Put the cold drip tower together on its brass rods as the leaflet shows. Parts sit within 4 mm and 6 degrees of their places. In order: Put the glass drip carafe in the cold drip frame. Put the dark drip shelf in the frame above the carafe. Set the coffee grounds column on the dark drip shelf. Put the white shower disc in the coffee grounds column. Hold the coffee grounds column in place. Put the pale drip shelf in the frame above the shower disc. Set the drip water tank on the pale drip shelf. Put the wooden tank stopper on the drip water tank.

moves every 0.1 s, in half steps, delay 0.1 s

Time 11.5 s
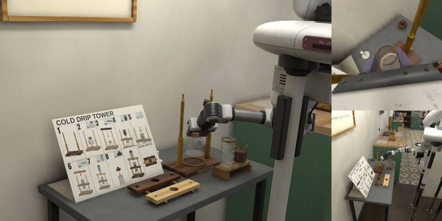C514 R538633681481561577597500525052e639605646

R499516498
hold
hold
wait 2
R500508500
R503516501
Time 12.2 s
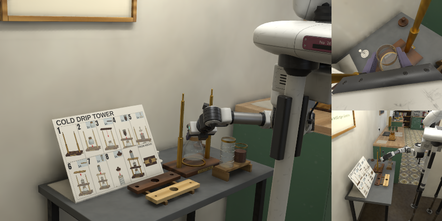C514 R538636681480561576597500525052e639605646

R503520501
R502518499502502499500
R500514500
R500510500500500500500
R500506500
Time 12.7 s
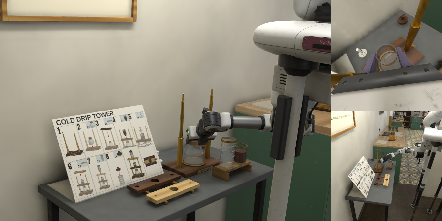C514 R538641681481561577597499524052e639607646

hold
hold
hold
R500500500500500500528
hold
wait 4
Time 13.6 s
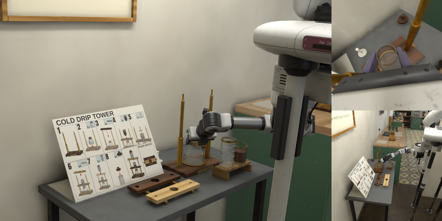C514 R538642681481561577597500524061e639607645

hold
hold
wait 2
R502492489
R506482476
R513470461494506502500e498462511
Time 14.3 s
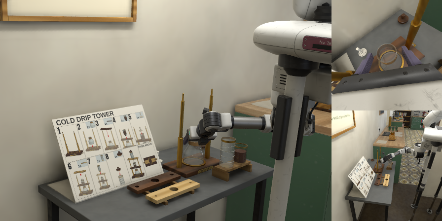C514 R538641680481561577597500525080e639607645

R518462446486514503500e491436523
R516458436480520503500e478430528
R512460431474524506500e470430527
R503464435472526504500e457434527
R493470438469526503500e454436526
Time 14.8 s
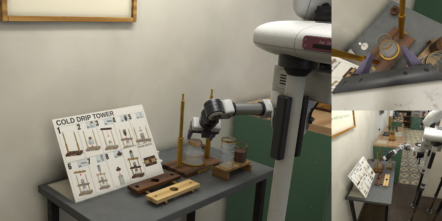C514 R542631664489572569599506509080e635593650

R484478442469526503500
R477482445469526503500
R469486448469526503500
R464490452472526504500
R461494453472526504500
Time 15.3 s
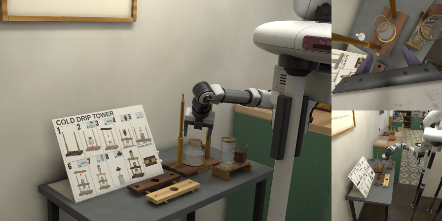C514 R536625650500588548598509484080e621588655

R456496453472528504500
R448500454474530504500
R441504452476530505500
R435508452479530506500e447404507
R428512451479530508500e458318501
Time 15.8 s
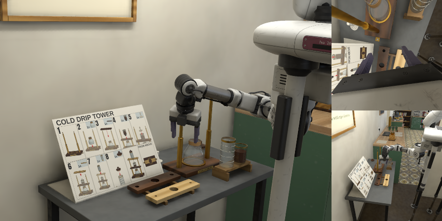C514 R523626637505597525590506458080e601594657

R424514452480532510500e442388494
R418524448479532512500
R413538447476530511500
R419548450478528509500
R432554457485518506500
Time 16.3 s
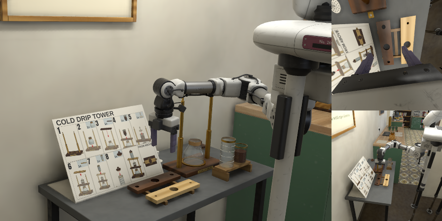C514 R502632624502600505574502433080e585576656

R449560468493510505500
R472552483
R489538494
R500520500
hold
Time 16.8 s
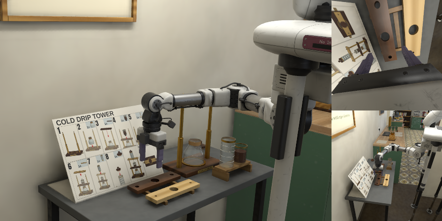C514 R493644618500600500569500428080e575585654

R501500502
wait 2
R500512500
R500528500
R499550498
R497566499498498501500
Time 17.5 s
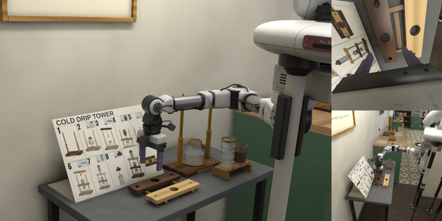C514 R493647618500600501570500428080e576587654

R497570499
R500564500e500538496
R502550499e500532496
R500534500
R500516500
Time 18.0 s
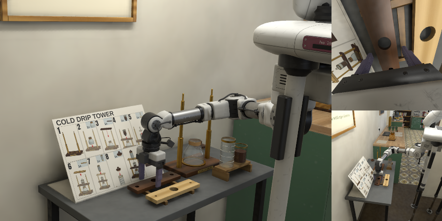C514 R493663618500600500570500429080e575595653

R500506500
hold
hold
R500500500500500500460
R500500500500500500460
R500500500500500500460
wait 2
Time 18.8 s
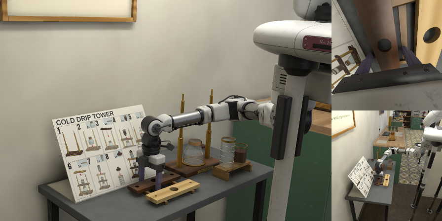C514 R493666618500600500570500429080e575597652

R500500500500500500460
R500500500500500500490
R500500500500500500490
R500500500500500500490
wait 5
R500486500
R501468502
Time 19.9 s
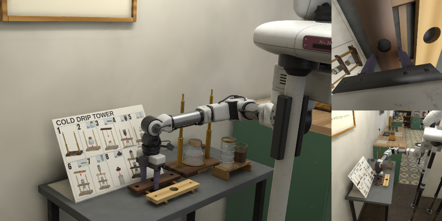C514 R493666618500600500570500429057e575597652

R506444504
R513424506
R524406508
R532398511
R540394515
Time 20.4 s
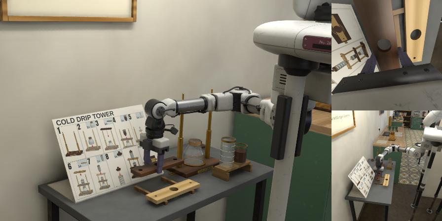C514 R496647619499600500570501429057e579589654

R542396516499502498500
R546398521e548454507
R550400524e546452504
R551402527e558426499
R553402531e565398490
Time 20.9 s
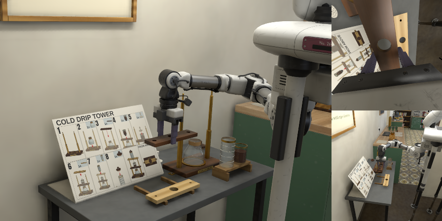C514 R508620624499600500570500428057e591575657

R554404535e569404484
R554406539
R554412546
R553416555
R550420564
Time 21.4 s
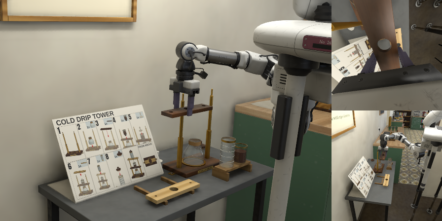C514 R522596635499600500570500428057e608556654

R549426571e546464480
R542436580e540456476
R535444592502502499500
R525460600
R514478604
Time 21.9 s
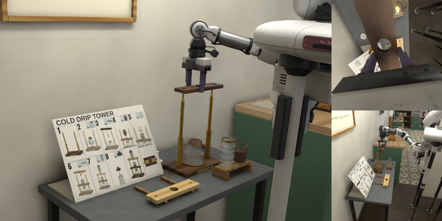C514 R533579655500600500569500428057e619547649

R503498591
R496512572
R496522545
R495526521
R498518505
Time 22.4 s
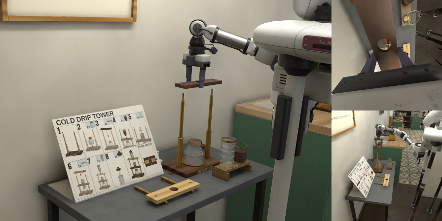C514 R534580674500600500569500428057e617549650

hold
hold
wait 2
R499510498500498500500
R499518498
R497522499
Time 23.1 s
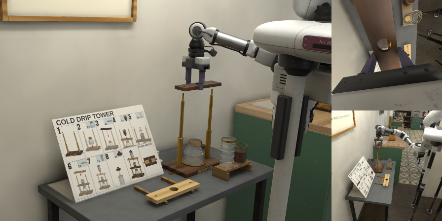C514 R534582674500600500569500428057e617550651

R498518501
R500518500
R502520499
R500526500
R500528500
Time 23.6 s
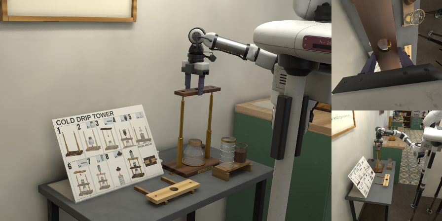C514 R533588674500600500570500428057e618552651

R500526500
R500520500e502520506
R500518500e501516504
R499522498
R499532498
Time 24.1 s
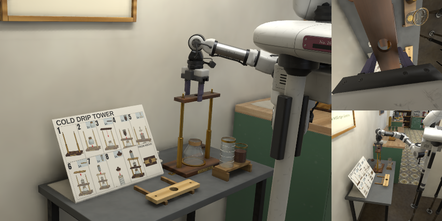C514 R533594674500600500570500428057e619557652

R500546500
R501562502
R501572502
R500578500
R499578498
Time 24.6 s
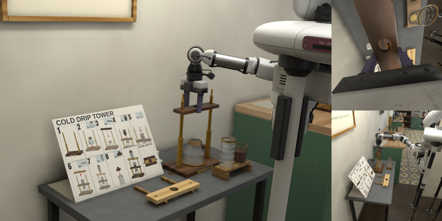C514 R533608674500600500570500428057e620563654

R499578498
R500572500
R500560500
R500544500e503532503
R502530499e499522503
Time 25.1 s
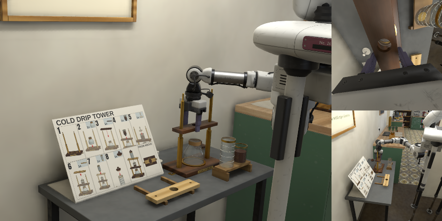C514 R533627674500600500570500428057e621572655

R500520500
R500510500
hold
hold
R500502500500498500523
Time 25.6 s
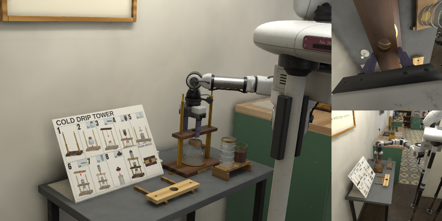C514 R533632674500600500570500428057e622575655

hold
hold
hold
hold
hold
hold
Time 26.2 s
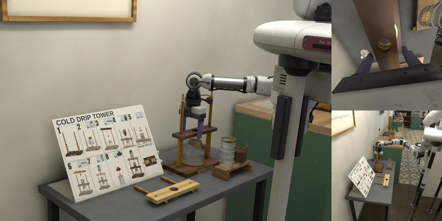C514 R533632674500600500570500429080e622575655

hold
R500486500
R502470499
R508454499504492500500
R518446495508482503500
R533446492511472506500
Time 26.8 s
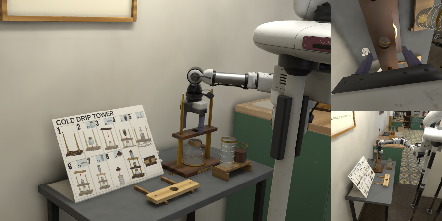C514 R534625674499600502573502432080e622572655

R548450490513466506500
R552458491515464505500
R551464493515466507500
R550470496514466508500
R551474498514464508500
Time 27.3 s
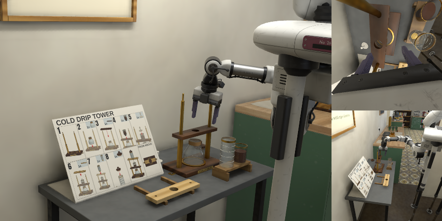C514 R546613672491599514589514457080e638567649

R549476498515464507500
R547478499515466507500
R546480502514466508500e560524460
R546482504514466508500e557530459
R545482504515464507500e556534457
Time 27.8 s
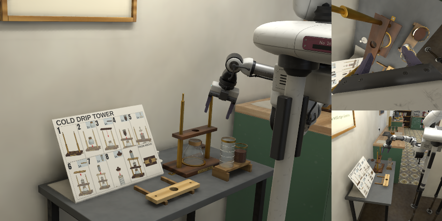C514 R559607672478595522597524490080e656571639

R545482504515464507500e550536457
R545488504515466505500
R545490504515466507500
R545490504515464507500
R545490504514464508500
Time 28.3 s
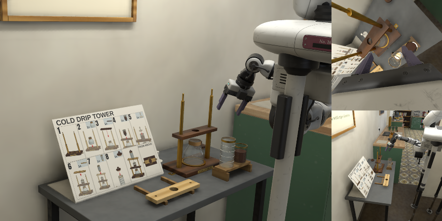C514 R571604673465590526592529525080e669580627

R543494505514466508500
R543496507515466507500
R545500506515464507500
R545502504515464507500
R545506504515466505500
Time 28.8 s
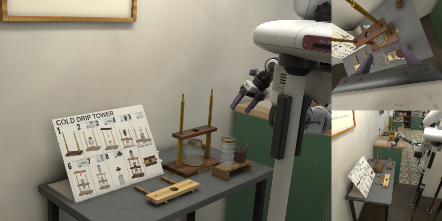C514 R583602674451584525577529557080e677593615

R545510504515466505500
R543514505515464507500
R542518503515464507500
R542526503515464507500
R539532502515464507500
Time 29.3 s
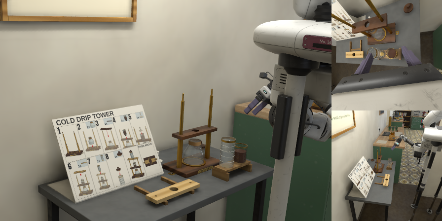C514 R594606675439577518553523582080e680605606

R534538500515466507500
R529542497515466505500
R522550496515464505500
R518556495515464505500
R508562493515466507500
